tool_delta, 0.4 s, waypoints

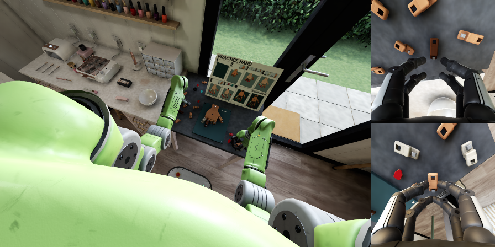R 315 753 223, -13 99 -5, 41 0 -91, 12, tips 19 -13 146, 18 15 146, -18 4 145, -18 -6 145. L -63 745 503, -12 99 8, -56 0 -83, 27, tips 19 22 146, 18 -21 146, -18 -22 146, -18 21 146. Base. Camera 794, 0 90 44, 100 0 0

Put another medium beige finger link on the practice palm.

R467419482493499443488t500521489i500469483m500471481r500529482 L500500500i500500500 B500500500
